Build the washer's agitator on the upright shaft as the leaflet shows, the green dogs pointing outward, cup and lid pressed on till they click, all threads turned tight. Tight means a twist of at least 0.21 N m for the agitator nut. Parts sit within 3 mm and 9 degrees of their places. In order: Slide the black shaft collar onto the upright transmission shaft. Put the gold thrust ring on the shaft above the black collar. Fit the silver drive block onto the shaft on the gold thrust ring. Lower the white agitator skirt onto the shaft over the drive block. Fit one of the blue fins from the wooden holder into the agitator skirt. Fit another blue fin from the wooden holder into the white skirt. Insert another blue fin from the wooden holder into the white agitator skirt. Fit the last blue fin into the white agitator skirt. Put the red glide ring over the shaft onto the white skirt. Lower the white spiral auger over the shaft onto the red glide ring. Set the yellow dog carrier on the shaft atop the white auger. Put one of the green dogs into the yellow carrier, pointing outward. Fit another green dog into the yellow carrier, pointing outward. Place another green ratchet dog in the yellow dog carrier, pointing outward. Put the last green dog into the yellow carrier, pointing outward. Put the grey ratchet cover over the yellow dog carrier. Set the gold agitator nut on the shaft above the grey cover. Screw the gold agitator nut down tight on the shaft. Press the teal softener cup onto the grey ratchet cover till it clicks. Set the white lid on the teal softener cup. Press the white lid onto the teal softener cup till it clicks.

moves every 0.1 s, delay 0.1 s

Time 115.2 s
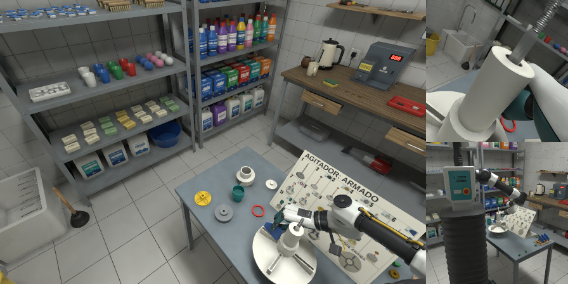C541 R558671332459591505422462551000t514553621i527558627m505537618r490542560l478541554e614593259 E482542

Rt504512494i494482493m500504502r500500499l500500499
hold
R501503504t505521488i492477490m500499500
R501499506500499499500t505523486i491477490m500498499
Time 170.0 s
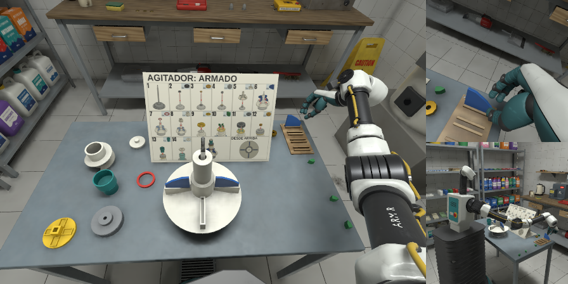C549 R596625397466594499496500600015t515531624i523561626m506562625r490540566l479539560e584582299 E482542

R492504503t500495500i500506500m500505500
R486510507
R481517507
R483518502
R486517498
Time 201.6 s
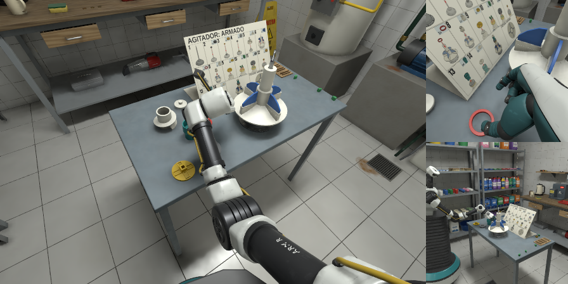C549 R506625398463583542574500567042t515508624i515586625m506543574r490540566l479539560e517608287 E482542

R497530481501500501500
hold
hold
hold
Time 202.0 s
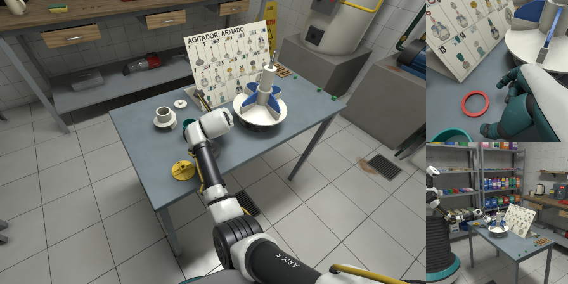C549 R505635393462582543574500567045t515505625i515588625m506543574r490540566l479539560e518614278 E482542

R500499499
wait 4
R494506508
R489513516
R487516519
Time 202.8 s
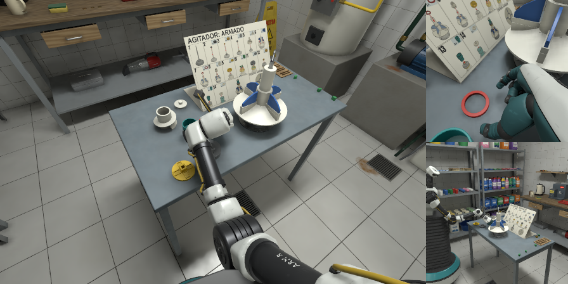C549 R505636394462582543574500567045t515505625i515588625m506543574r490540566l479539560e518614279 E482542

R489513515
R491511510
R492508507
R495505503
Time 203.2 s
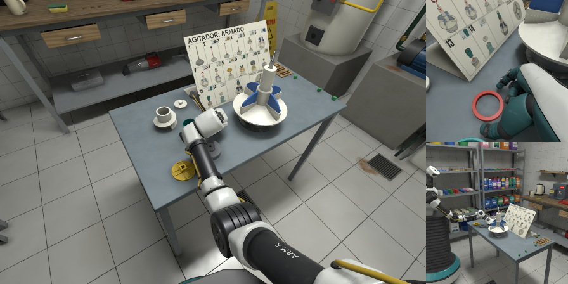C549 R501642400462582543574500567045t515505625i515588625m506543574r490540566l479539560e517610284 E482542

hold
hold
R499501499500500500500t499505500i500493500
R499500499t499511500i500487500
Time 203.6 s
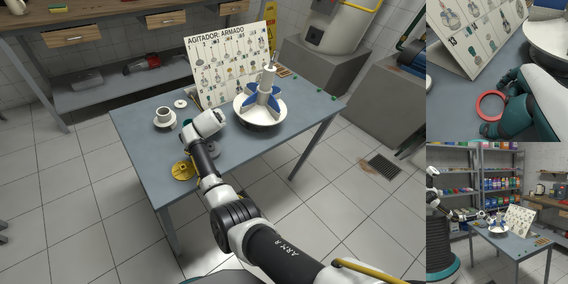C549 R500643402462582543574500567045t516505625i515588625m506543574r490540566l479539560e516609286 E482542

Rt499511500i500488500
Rt499510500i500495500
Rt499501500
Rt499505499i500493499m500500497r500500497l500500498
hold
R500500498t499507499i500492499m500500497r500500497l501500497
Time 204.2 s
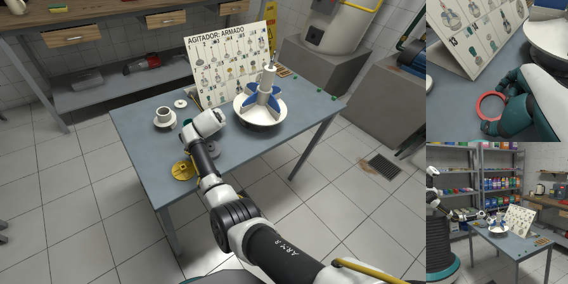C549 R499643402461582543574500567037t516510625i515580625m506544573r490540566l479539559e516609286 E482542

Rt500508500i501492500m500500497r500500497
Rm500500497r500500497l501500498
Rm500500497r500500497l500500498
hold
Rt499508500i500492499m500500497r500501498l500500498
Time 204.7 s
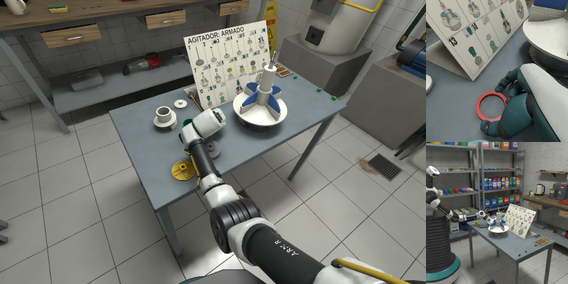C549 R499643402462582543574500567036t516510624i516579626m507544568r490540560l479540555e516609286 E482542

hold
R500497498
R500491498m500501499r499501499l500501499
R501478499
R502462500
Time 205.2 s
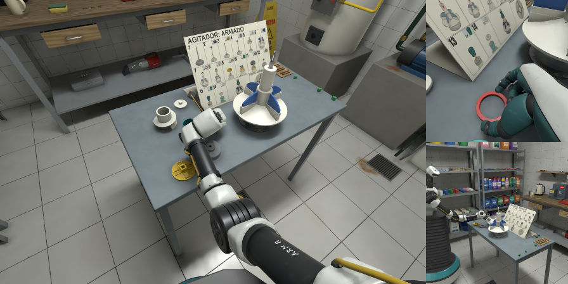C549 R500642401462582543574500567036t515510625i515578625m507544565r490541559l479540553e516609285 E482542

R507449500
R512442500500500499500
R518438501
R522436501499498499500t502509499r500501499l500501499
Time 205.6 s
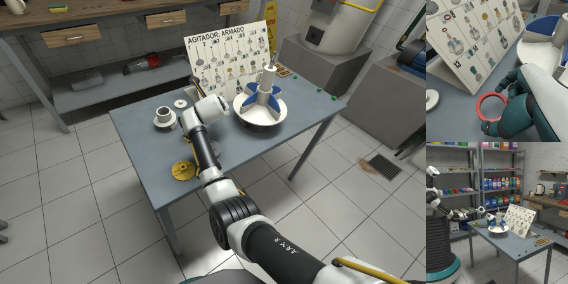C549 R502626402462582543574500567036t515510625i515578625m507545565r490541558l478541553e516607287 E482542

R525438500499497499500
R529439499500495500500
R531442499500494500500
R534442500500493501500
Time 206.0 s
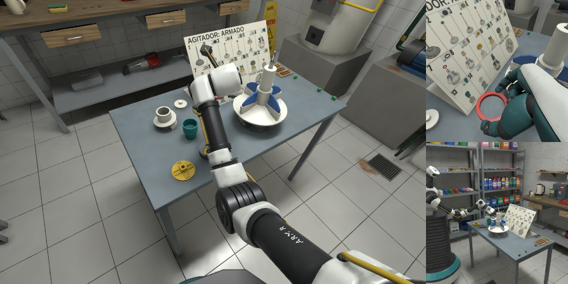C549 R511603402461583541572500569036t516510624i515578625m507545565r490542557l478542552e520602294 E482542

R535443500500493501500
R537444500501492501500t499506500i501494500
R537445500501491500500t498505500i500496500
R532455499501492499500t498500501i499504501m500500507r500498506l501498505
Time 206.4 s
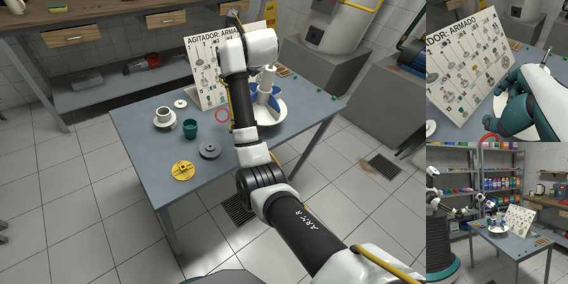C549 R524582402456582537565500576023t517519624i516570625m507545565r490542557l478542552e532595303 E482542

R519473499
Rm500500506
Ri500502500r500500502l500500502
R499498499m500500502r500500502l500500502
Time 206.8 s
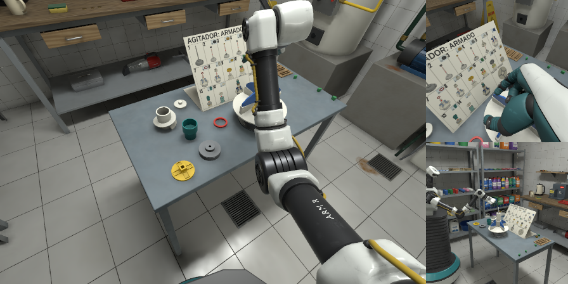C549 R533571402454582535560499580025t515519625i515574626m507544571r490540563l479539557e540589308 E482542

R500498498500500500500r500500502
R500498498m500499502r500500502l500500502
R497503497499502500500t500493500i500507500
R488517493498508501500t500486500i500514500
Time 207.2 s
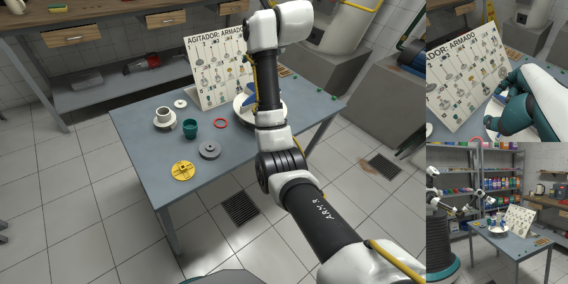C549 R533571402454582535560499580025t515519625i515574626m507544573r490540565l478539559e540589308 E482542

R479534488496515502500
R471547483494521503500
R469552482494524503500
R469555481495525502500
